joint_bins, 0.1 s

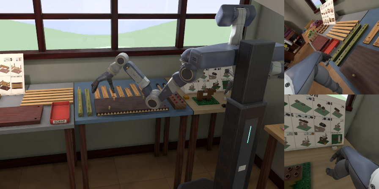R joints 97 76 -124 131 8 -59 117, 392 -307 62, 34 25 -90, 69 -72 6, 13, tips 16 27 124, 15 67 126, 6 43 73, -10 40 66, -22 39 59. L joints 34 48 16 90 -19 -98 3, 433 580 167, 0 0 -100, -50 -87 0, 96, tips 15 12 123, 21 -106 124, 4 -106 125, -13 -107 122, -28 -104 102. Torso joints 524. Base. Camera -1062 970 804, 85 -36 -39, -38 -92 3

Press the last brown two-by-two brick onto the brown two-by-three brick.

128 128 128 128 128 128 128 33 128 128 128 128 128 128 128 128 128 128 128 128 128 128 128 128 128 128 128 128 128 128 255 128 128 128 128 128 128 128 128 128 128 128 128 128 128 128 128 128 128 128
